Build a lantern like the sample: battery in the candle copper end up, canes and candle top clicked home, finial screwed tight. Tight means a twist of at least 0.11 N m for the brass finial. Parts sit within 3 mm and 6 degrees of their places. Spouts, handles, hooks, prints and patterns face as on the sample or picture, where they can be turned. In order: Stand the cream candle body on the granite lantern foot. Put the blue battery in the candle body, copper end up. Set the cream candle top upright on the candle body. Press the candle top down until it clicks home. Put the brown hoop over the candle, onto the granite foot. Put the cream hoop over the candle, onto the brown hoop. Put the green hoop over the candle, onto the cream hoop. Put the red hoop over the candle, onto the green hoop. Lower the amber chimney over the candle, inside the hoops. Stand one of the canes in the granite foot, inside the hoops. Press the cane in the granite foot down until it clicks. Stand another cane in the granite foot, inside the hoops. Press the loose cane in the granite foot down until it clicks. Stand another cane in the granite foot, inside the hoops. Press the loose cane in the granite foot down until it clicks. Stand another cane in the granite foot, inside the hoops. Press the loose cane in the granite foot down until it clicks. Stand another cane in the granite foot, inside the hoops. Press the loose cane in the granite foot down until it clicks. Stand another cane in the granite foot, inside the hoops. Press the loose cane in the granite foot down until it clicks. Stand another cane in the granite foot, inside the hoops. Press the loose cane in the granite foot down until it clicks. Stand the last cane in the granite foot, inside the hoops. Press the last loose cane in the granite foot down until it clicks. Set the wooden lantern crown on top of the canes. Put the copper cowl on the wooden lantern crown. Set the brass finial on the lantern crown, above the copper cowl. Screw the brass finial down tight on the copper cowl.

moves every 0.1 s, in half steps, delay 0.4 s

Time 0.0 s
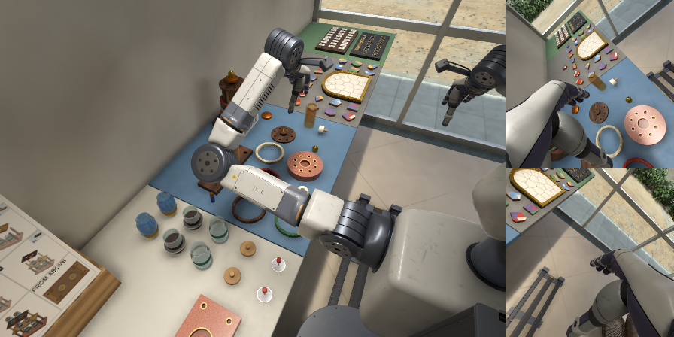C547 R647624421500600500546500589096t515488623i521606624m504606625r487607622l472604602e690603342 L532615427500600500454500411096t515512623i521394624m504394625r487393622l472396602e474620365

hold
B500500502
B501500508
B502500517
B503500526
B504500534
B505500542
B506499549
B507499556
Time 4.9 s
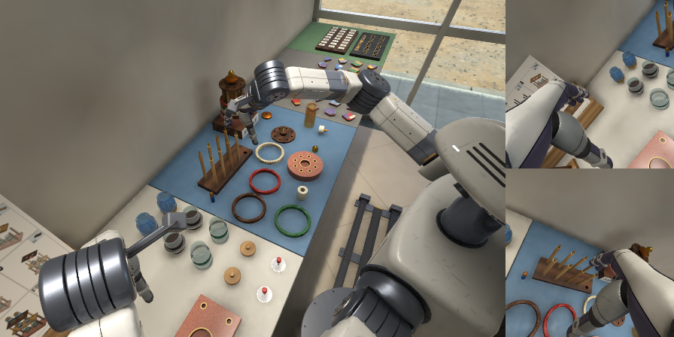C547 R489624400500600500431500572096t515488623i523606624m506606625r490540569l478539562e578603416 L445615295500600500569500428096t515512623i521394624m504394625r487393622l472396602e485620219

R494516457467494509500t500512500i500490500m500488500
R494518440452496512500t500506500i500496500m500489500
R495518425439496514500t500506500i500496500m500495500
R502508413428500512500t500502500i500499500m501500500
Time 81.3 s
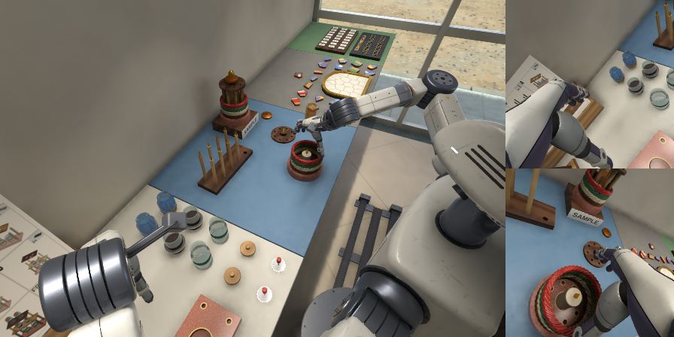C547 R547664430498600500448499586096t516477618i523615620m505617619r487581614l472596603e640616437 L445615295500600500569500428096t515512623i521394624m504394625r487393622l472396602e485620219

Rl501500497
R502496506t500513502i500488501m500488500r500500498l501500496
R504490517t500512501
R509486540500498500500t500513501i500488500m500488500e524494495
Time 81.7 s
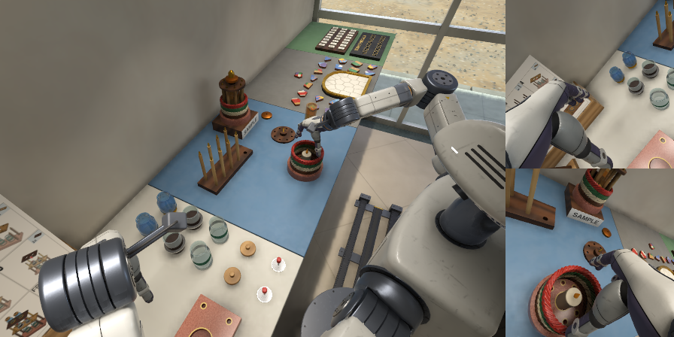C547 R547664430498600500448499586096t515487623i523606624m506606625r490540568l478538563e640616437 L445615295500600500569500428096t515512623i521394624m504394625r487393622l472396602e485620219

R514486568500496500500t500508500i501496500m500495500
R519488592500494500500i501496500m500495500
R521490605500494500500
R522494610502494499500i499500500m500499500
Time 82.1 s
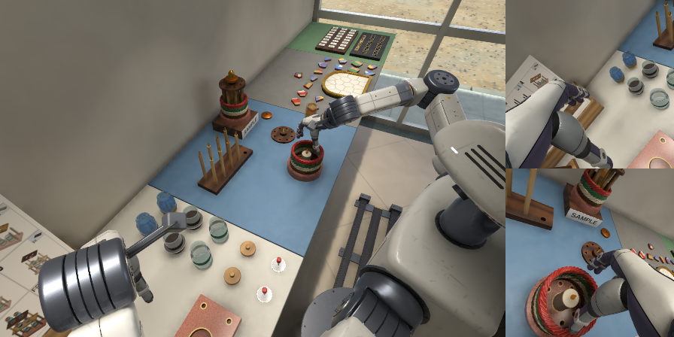C547 R548663434499600500448499585080t515498624i523593625m506594625r490540566l479539560e642615436 L445616295500600500569500428096t515512623i521394624m504394625r487393622l472396602e485620219

R522496610502494499500t500499500i499497500m500496500r500500499
R521498608500492500500i499500500m500499500r500501500e519506496
R523500611500492500500t500506500i500497500m500497500r500500499e510504497
R522502610503494500500t501512500i500495500m500496500r500500497l500500498e498504501
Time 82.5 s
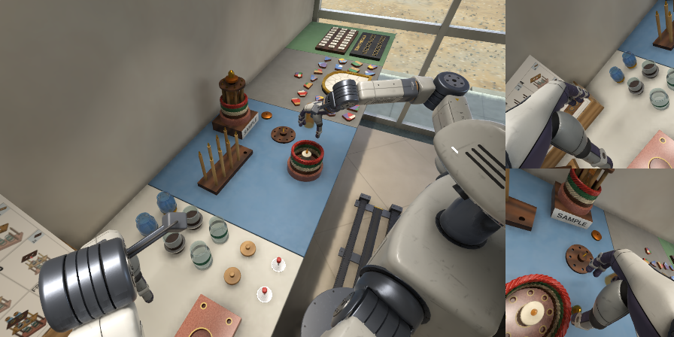C547 R552661453499600500445500583071t515504624i524590625m506590625r490540566l479539560e649618435 L445615295500600500569500428096t515512623i521394624m504394625r487393622l472396602e485620219

R522504610502494499500t501515499i500493500m500494499r500500497l501500497
R520506606502494499500t500496500i501502500m500502500r500500501l500500501
R521510601500494500500l500500502
R518514583501496502500
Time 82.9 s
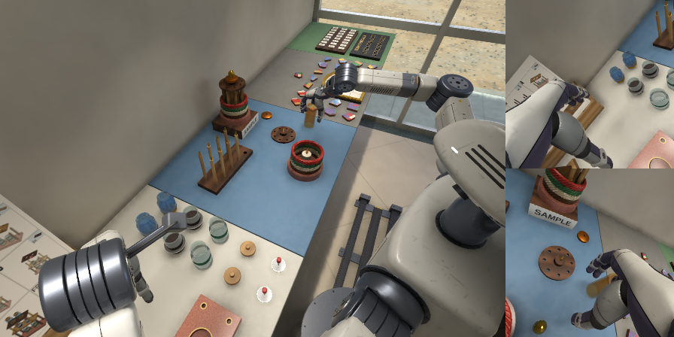C547 R556661475500600499440500580063t515509625i523587625m506586625r490540565l479539559e651619435 L445615295500600500569500428096t515512623i521394624m504394625r487393622l472396602e485620219

R512516558503496500500i500502500m500502500
R505512531
R503506510
hold
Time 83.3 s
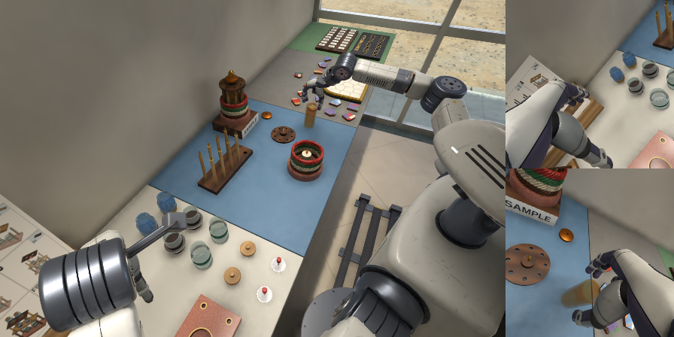C547 R560663497500600499437500578068t515505625i524588626m506588625r490540566l479539560e647621436 L445615295500600500569500428096t515512623i521394624m504394625r487393622l472396602e485620219

hold
hold
R500514500t500504500i500496500m500495500
R500528500
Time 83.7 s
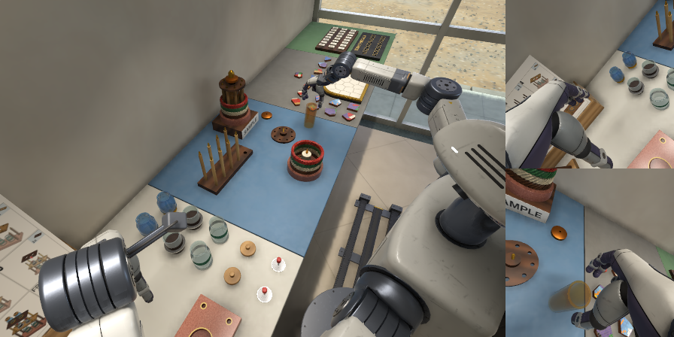C547 R561664499500600500436500577069t515505625i524589626m506589625r490540566l479539560e646622437 L445616295500600500569500428096t515512623i521394624m504394625r487393622l472396602e485620219

R500540500i500496500m500495500
R500542500t500504500i500496500m500495500e498504501
R500536500498500501500i500495500m500495500e498502501
R499524498t500503500m500495500e498504501
Rt500503500i500495500m500495500e503506500
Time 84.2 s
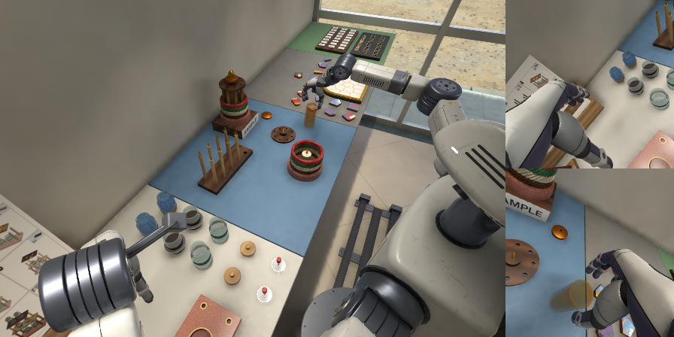C547 R561668499500600500436500577062t515508625i524585626m506585625r490540566l479539560e647623437 L445616295500600500569500428096t515512623i521394624m504394625r487393622l472396602e485620219

R500506500t500504500i500495500m500495500
R501500502t500504500i500495500m500495500
Rt500504500i500495500m500495500
Rt500505500i500494500m501500500
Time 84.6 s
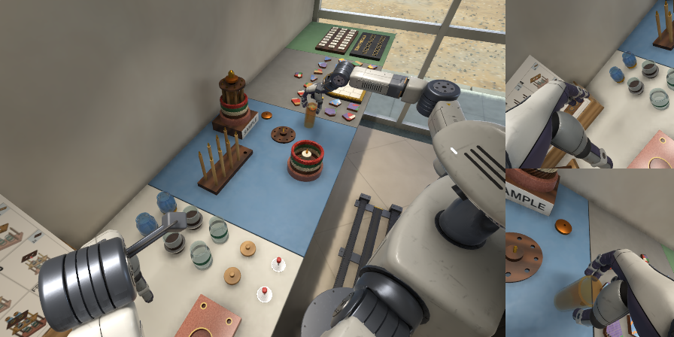C547 R560674499500600500436500577053t515511625i524580626m506579625r490540566l479539560e647624437 L445616295500600500569500428096t515512623i521394624m504394625r487393622l472396602e485620219

Rt500499500i500494500m500501500
Rt500503499i500498499m500498499
Rt500508499i499497499m500495499r500500499l500500498
Rt501514498i499496499m500493499r500500497l501500497
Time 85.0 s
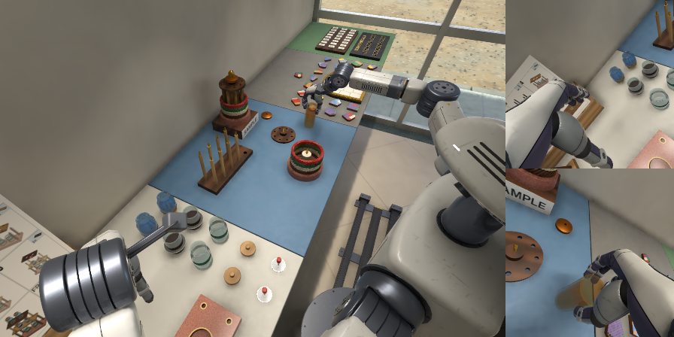C547 R560674499500600500436500577045t515514625i524575626m506574626r490540566l479539560e647624437 L445616295500600500569500428096t515512623i521394624m504394625r487393622l472396602e485620219

Ri499495499
Rt501513498i499494499r500500497l501501497
R499492498m499493498r500500497
R499480496l501500498
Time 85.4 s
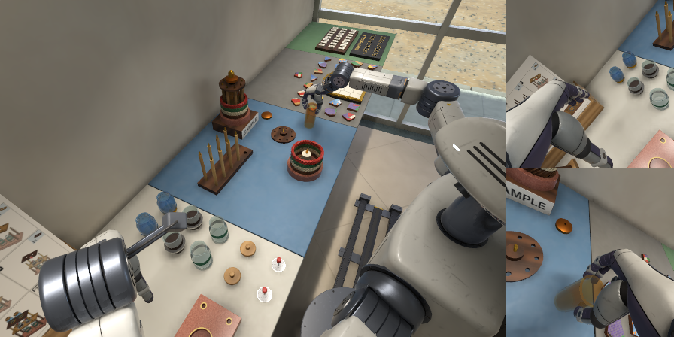C547 R561674499500600500436500577044t515515624i524573625m507574625r490540565l478539559e647624437 L445615295500600500569500428096t515512623i521394624m504394625r487393622l472396602e485620219

R495460479m500493498r500500497l500500498
R490442455
R484430430r500501497l500500498
R481432415
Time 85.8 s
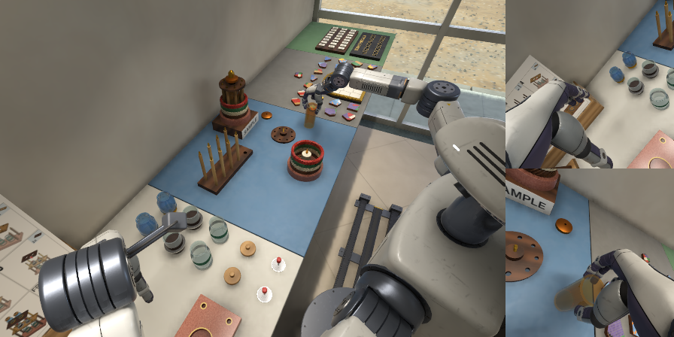C547 R560674499500600500436500577043t515516624i524573625m506574625r490540561l479540555e647624437 L445615295500600500569500428096t515512623i521394624m504394625r487393622l472396602e485620219

R481438405l500501498
R481444405e508472494
R479444402r499501499
R478448400
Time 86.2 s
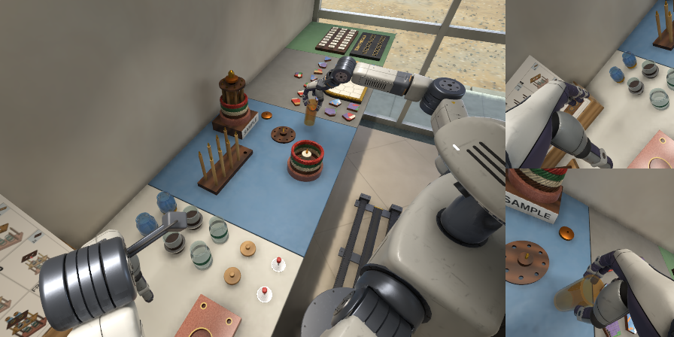C547 R558662489500600500436500577043t515516624i523573625m506573625r490540558l479540553e650620436 L445615295500600500569500428096t515512623i521394624m504394625r487393622l472396602e485620219

R478454397r500501499l500501499
R478458397
R478464393
R478470393r500501499e473470500
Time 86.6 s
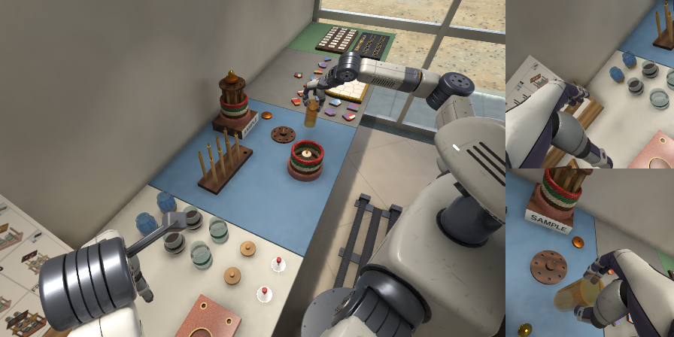C547 R555651470499600500437499577043t515516624i523573625m506573625r490541557l478541551e651615435 L445615295500600500569500428096t515512623i521394624m504394625r487393622l472396602e485620219

R476484394e470468499
R480502404
R485518424
R491526457
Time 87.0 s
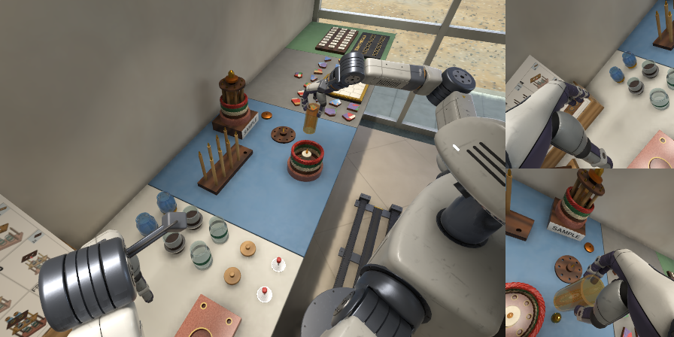C547 R550643449499600500437499577043t515516624i523573625m506573625r490542556l478542551e647611435 L445615295500600500569500428096t515512623i521394624m504394625r487393622l472396602e485620219

R496526483
hold
hold
hold
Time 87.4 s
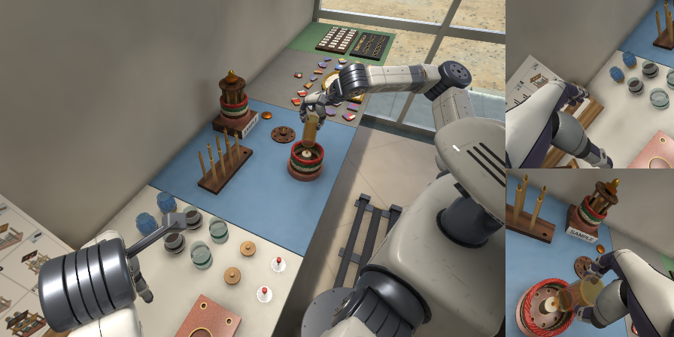C547 R547644431500600500436499577043t515516624i523573625m506573625r490543556l478542550e642608435 L444616295500600500569500428096t515512623i521394624m504394625r487393622l472396602e485620219

R502504499502500499500
R503512498503500498500
R502520496
R500526497
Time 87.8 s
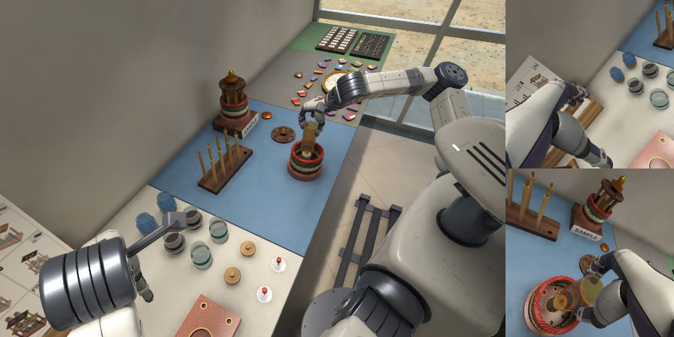C547 R546647430500600500436500577043t515516624i523573625m506573625r490543556l478542550e642609435 L445615295500600500569500428096t515512623i521394624m504394625r487393622l472396602e485620219

R500538500
R500548500
R500552500t499512499i500494499
R500552500
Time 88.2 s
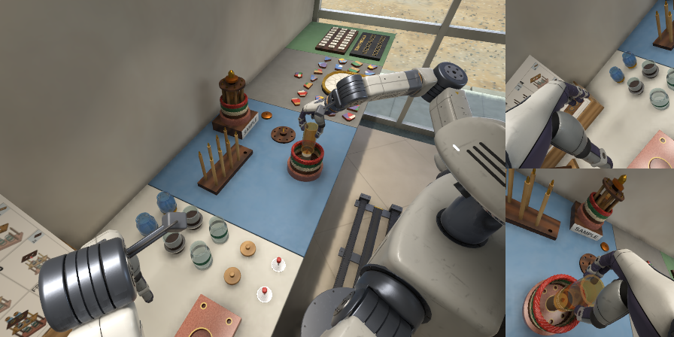C547 R547649430501600501436499577043t515516624i523573625m506573625r490543556l478542550e642610435 L445615295500600500569500428096t515512623i521394624m504394625r487393622l472396602e485620219

R500546500e500516503
R500540500e501508502
R500528500
R500516500t502513498
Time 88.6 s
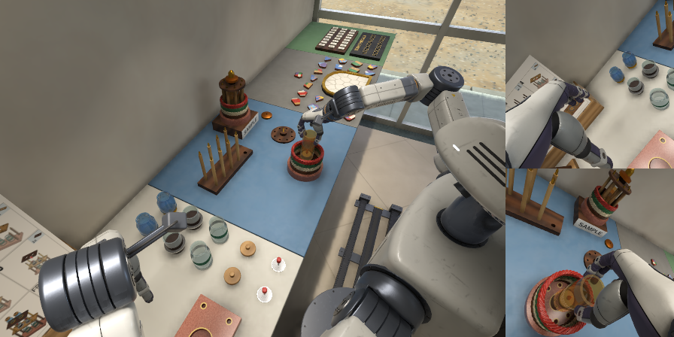C547 R547659430501600501436500577043t515515624i524573625m506573625r490543556l478542550e642614436 L445615295500600500569500428096t515512623i521394624m504394625r487393622l472396602e485620219

R500506500
hold
hold
R500498500t500506500i500497500m500496499
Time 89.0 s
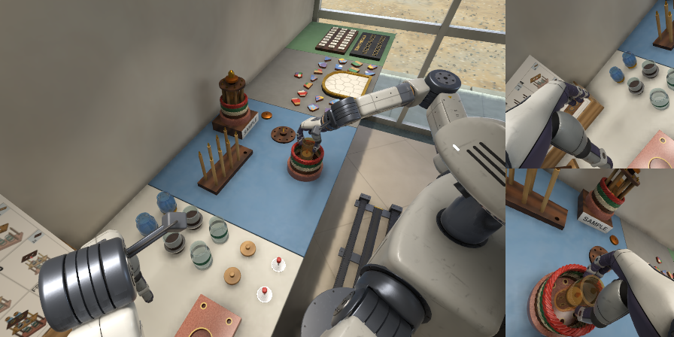C547 R547666430501600501436500577043t514515625i524573625m507573625r490543556l478542550e642616437 L445615295500600500569500428096t515512623i521394624m504394625r487393622l472396602e485620219

R500496500t499500500i500499500m500499500
Rt500498500i500502500m500502500
R500492500t500497500i500505500m500505500
R500482500t500493500i500511500m500511500r500499502l500499501
R498468501m500509500r500498506l500499503
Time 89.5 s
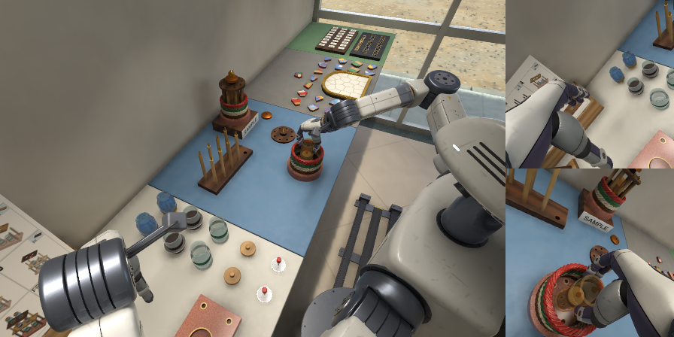C547 R547667430501600501436500577044t515515625i524573626m507573625r490543556l478542550e642616437 L445616295500600500569500428096t515512623i521394624m504394625r487393622l472396602e485620219

R492448499500502500500t500498500m500505500r500499505l501498506
R478432494500504500500i499501500r500499503
R451432486500510500500r500500502l500500502
R423442481500514500500r500500502l500500502e405454494
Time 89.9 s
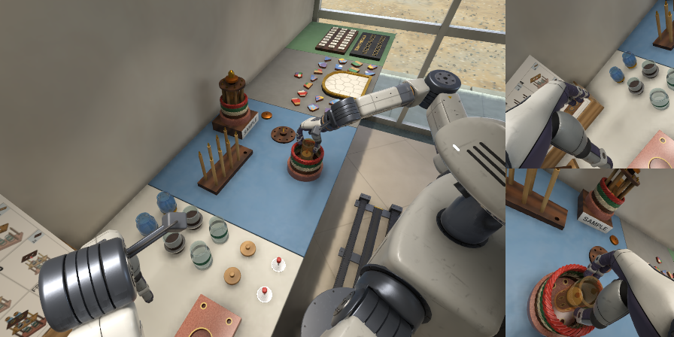C547 R547664430501600501436500577057t515509625i524581626m507581626r490542557l478541551e642615437 L445615295500600500569500428096t515512623i521394624m504394625r487393622l472396602e485620219

R400458481500518500500r500500502e383456488
R394470485500520500500t501501500r500500502e380462480
R390480495500520500500r500500502l500500502
R391484502500522500500t500501500r500500502
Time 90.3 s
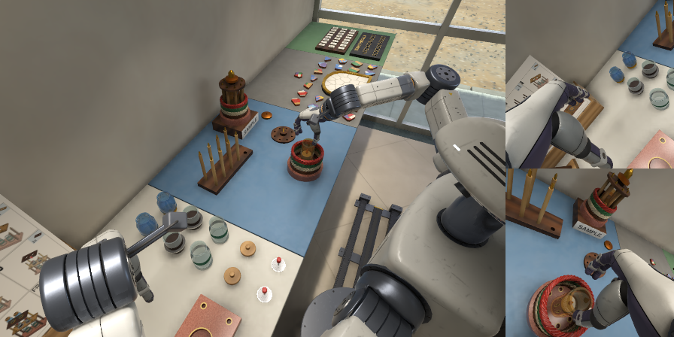C547 R540652428500600501440499580060t514509625i524584626m507584625r490541562l478540556e631608436 L445615295500600500569500428096t515512623i521394624m504394625r487393622l472396602e485620219

R391494509500522503500r500500502
R391498516500522503500l501500501
R391502526501520502500
R396504533501520502500e397508446
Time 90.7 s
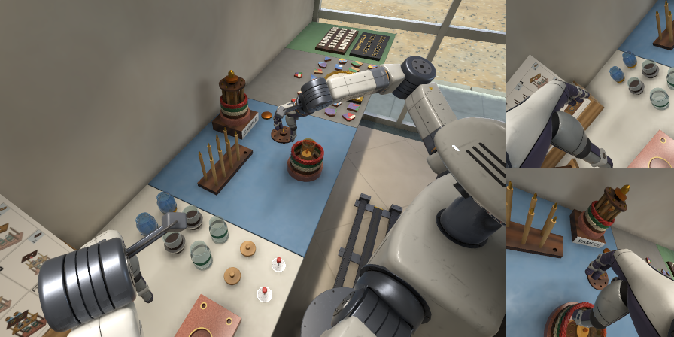C547 R519646426501600501452500587059t515509625i523584626m507584625r490541564l478539558e606602431 L445615295500600500569500428096t515512623i521394624m504394625r487393622l472396602e485620219

R403508540501520502500e405510440
R411514541501518502500
R437518533501512502500
R462516522501508502500
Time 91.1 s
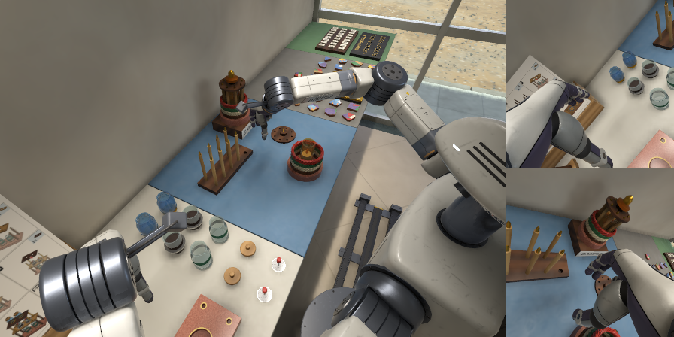C547 R495646430501600500467500594059t515510625i523584626m507584625r490541566l479539560e585603422 L445616295500600500569500428096t515512623i521394624m504394625r487393622l472396602e485620219

R486510515
R496504508
hold
hold
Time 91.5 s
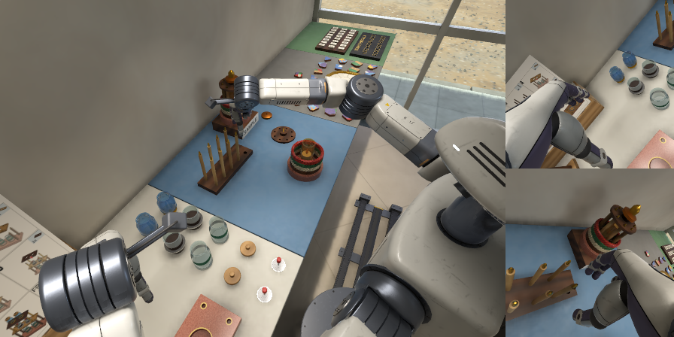C547 R482648436501600499475501597059t515510625i523584626m507584625r490541566l479539560e571607411 L444616295500600500569500428096t515512623i521394624m504394625r487393622l472396602e485620219

hold
R500504500t500504500i500496500m500495500
R500508500
R500512500t500504500i500495500m500495500
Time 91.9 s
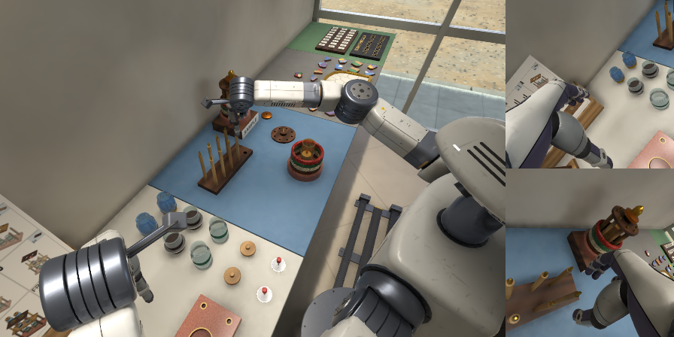C547 R480649437500600500477500597059t515510625i523584626m507584625r490541566l479539560e570608411 L445616295500600500569500428096t515512623i521394624m504394625r487393622l472396602e485620219

R500516500t500504500i500495500m500495500
R500518500t500504500i500495500m500495500
R500520500t500504500i500494500m500495500
R500518500t500504500i500494500m500494500
R500520500t500504500i500494500m500494500
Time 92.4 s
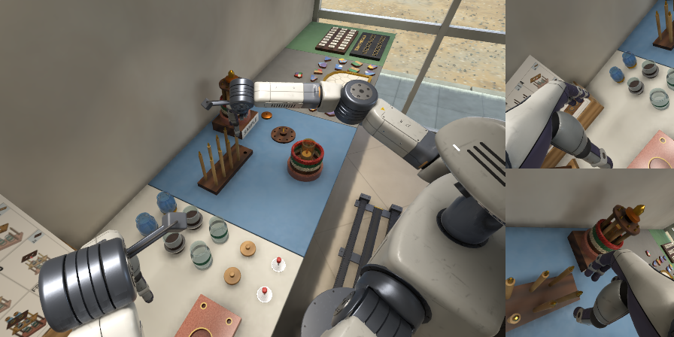C547 R480651437500600500476500597050t515514625i523579626m507579626r490541566l479539560e570609411 L445615295500600500569500428096t515512623i521394624m504394625r487393622l472396602e485620219

R500518500t500505500i500494500m500494500
R500518500t500505500i500494500m500494500
R500516500t500505500i500494500m500494500
R500516500t500505500i500494500m500494500
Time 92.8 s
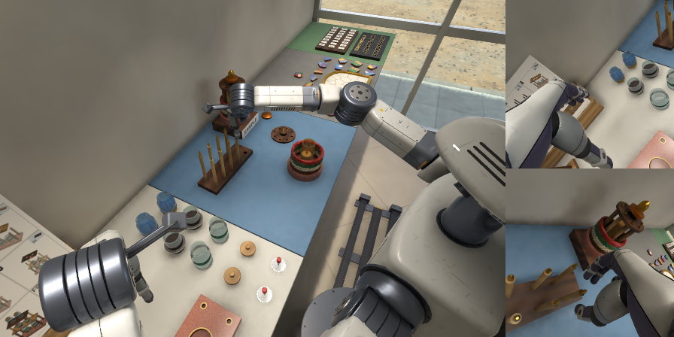C547 R480655437500600500477500597037t515519625i523571626m507571626r490541566l479539560e570611412 L445615295500600500569500428096t515512623i521394624m504394625r487393622l472396602e485620219

R500512500t500506500i500494500m500494500
R500510500t500506500i500494500m500494500
R500506500t500506500i500494500m500494500
R500504500t500506500i500493500m500494500
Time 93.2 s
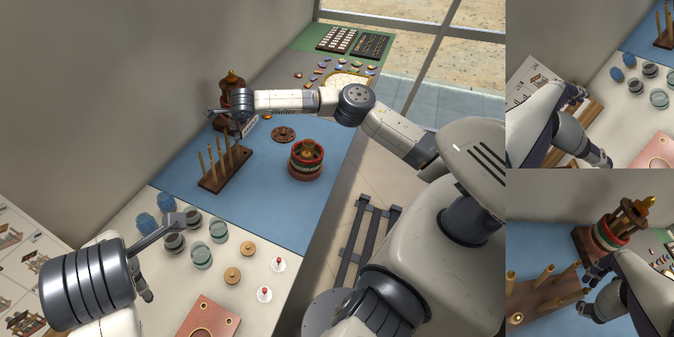C547 R480658437500600500477500597023t515525625i523563626m507563626r490541566l479539560e570612413 L445615295500600500569500428096t515512623i521394624m504394625r487393622l472396602e485620219

R500502500t500506500i500493500m500494500
Rt500506499i500494499m500495499
Rt500504499i500497499m500498499
Rt500508497i499496498m499497498r500500498l500500498
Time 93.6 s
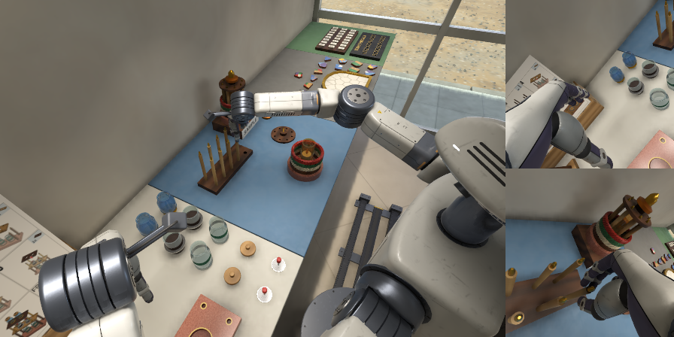C547 R480660437500600500477500597011t515531625i524557626m507557626r490541566l479539560e570613413 L445615295500600500569500428096t515512623i521394624m504394625r487393622l472396602e485620219

Rt501509497m499497498r500500497
Rt501510497i499495498m499495498l500500497
Rt501509498r500500497
Rr500500497l501500498
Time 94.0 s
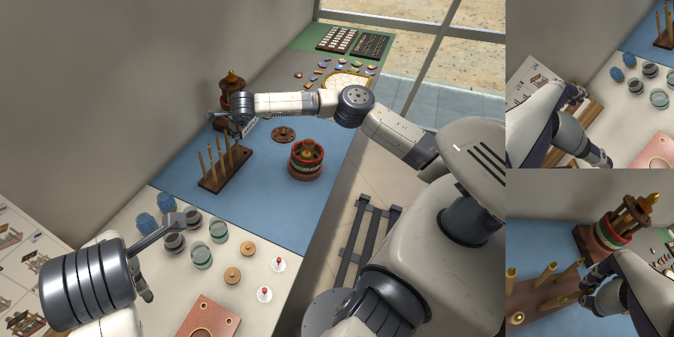C547 R480660437500600500477500597005t515533625i524553626m507554626r490541566l479539560e570613413 L445615295500600500569500428096t515512623i521394624m504394625r487393622l472396602e485620219

Ri498495498l501501498
R500492500t501507498m500497498r499500497l500501498
R500478500t501505499i498496499m500497499r499501498
R508454504500496500500r500501499
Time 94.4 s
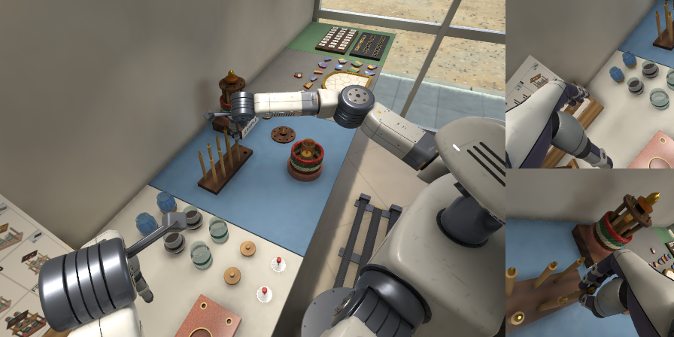C547 R480660437500600500477500597003t515535624i525553626m506553626r491541562l479539556e570613413 L445615295500600500569500428096t515512623i521394624m504394625r487393622l472396602e485620219

R525430511500490500500t500504499i499496499m500498499r500500501e532458517
R552420522500482500500r500500502l500500501e565450539
R577426529500474500500t500504499i499497499r500500502l500499502
R594440528500466500500r500500502
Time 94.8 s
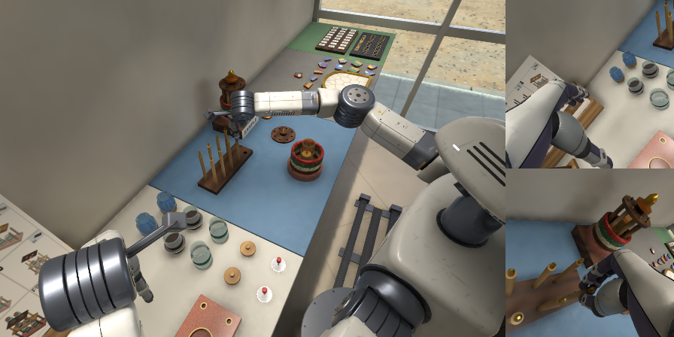C547 R480657438500600500476500597003t515535625i524553626m506553626r490541559l479540554e571611413 L445616295500600500569500428096t515512623i521394624m504394625r487393622l472396602e485620219

R603448527500462500500
R608456521500460500500r500500501l501500501
R611462514497460500500r500500501e633496545
R612470506497458500500e633502535
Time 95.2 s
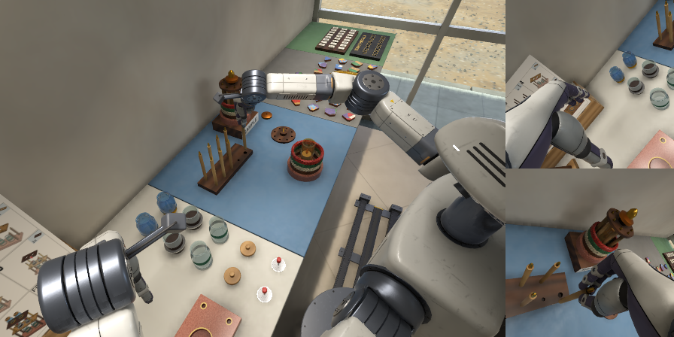C547 R494641442500600500460500592004t515534625i524553626m506553626r490541561l478540556e587603423 L445616295500600500569500428096t515512623i521394624m504394625r487393622l472396602e485620219

R613474500499458498500r500500501
R613480493500458500500
R613484486499460498500l500500501
R611494480499460498500
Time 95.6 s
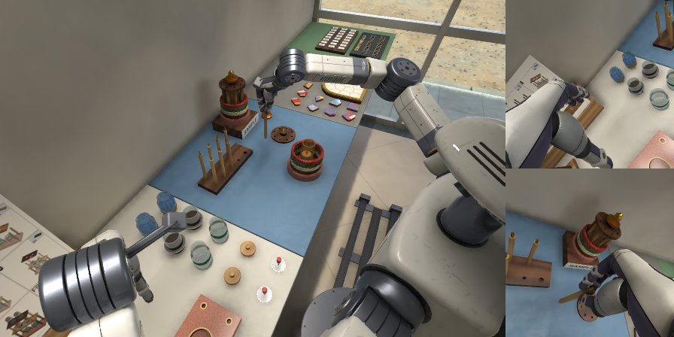C547 R513634446500600500439500579004t515534625i524553626m506553626r490541563l479540557e614602433 L445616295500600500569500428096t515512623i521394624m504394625r487393622l472396602e485620219

R606504473499462498500
R585514474499470498500e589526490
R555522480499480498500
R525522490497490500500
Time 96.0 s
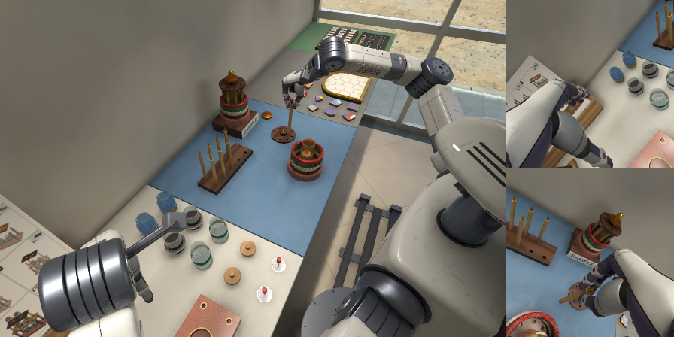C547 R536630444500600501419500559004t515534625i524553626m506553626r490541563l479540557e638607435 L445615295500600500569500428096t515512623i521394624m504394625r487393622l472396602e485620219

R508514497497496500500
hold
hold
hold
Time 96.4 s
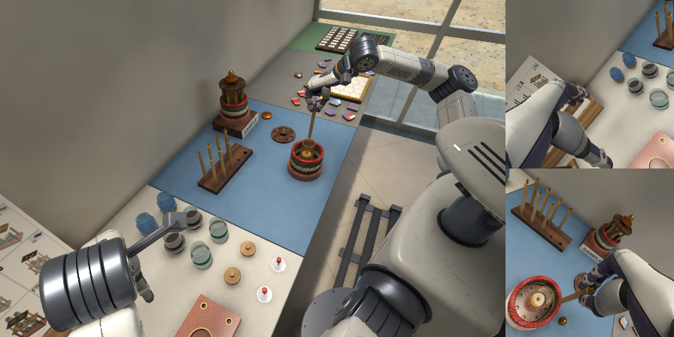C547 R551633439500600501410500543004t515534625i524553626m506553626r490541563l479540558e652612434 L445615295500600500569500428096t515512623i521394624m504394625r487393622l472396602e485620219

R498506497499500498500
R495518493498500497500
R495538493
R498554497
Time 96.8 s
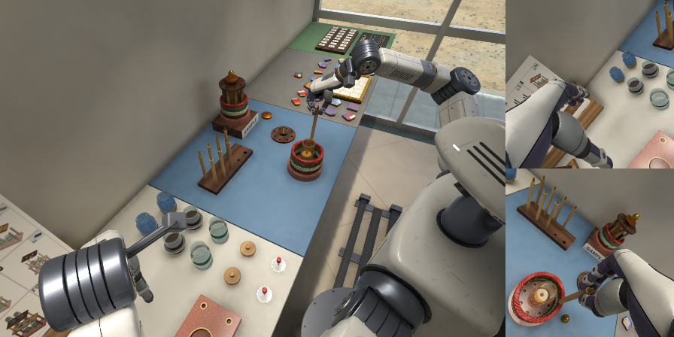C547 R552634439500600500409500542004t515534625i524553626m506553626r490541563l479540558e652612434 L445615295500600500569500428096t515512623i521394624m504394625r487393622l472396602e485620219

R500568500
R501570502
R502560503
R502544503
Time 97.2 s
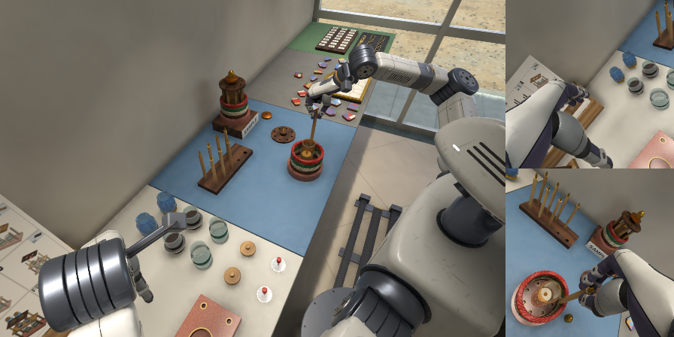C547 R551641438501600499409502542004t515534625i524553626m506553626r490541563l479540558e652614434 L445616295500600500569500428096t515512623i521394624m504394625r487393622l472396602e485620219

R501526502
R501516502
R500510500
R500510500e502496499
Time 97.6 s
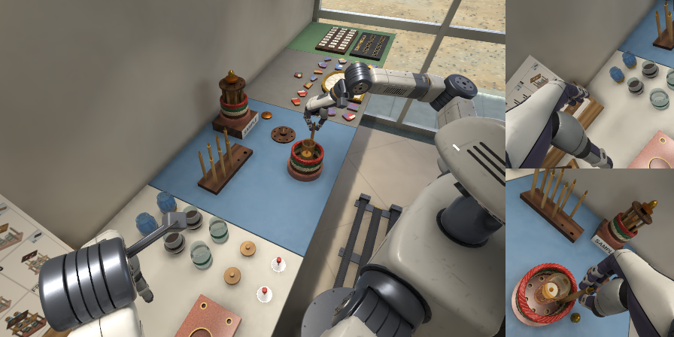C547 R551653438501600499409502542004t515534625i524553626m506553626r490541563l479540558e654619434 L445615295500600500569500428096t515512623i521394624m504394625r487393622l472396602e485620219

R501508502498500501500
R502508503
R501506502498500501500
hold
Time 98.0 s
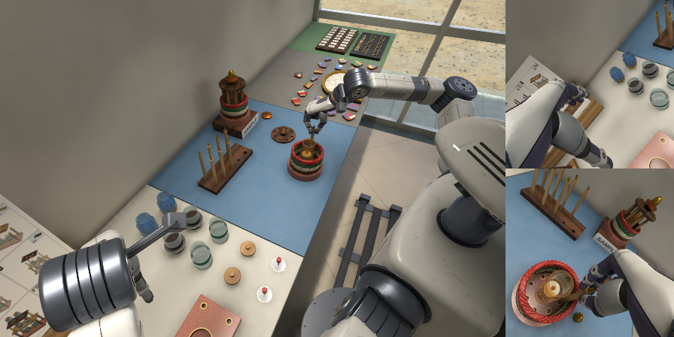C547 R551655438501600499409502542004t515534625i524553626m506553626r490541563l479540558e655620434 L445615295500600500569500428096t515512623i521394624m504394625r487393622l472396602e485620219

R500500500
hold
hold
R500502500t500502500i500499500m500499500
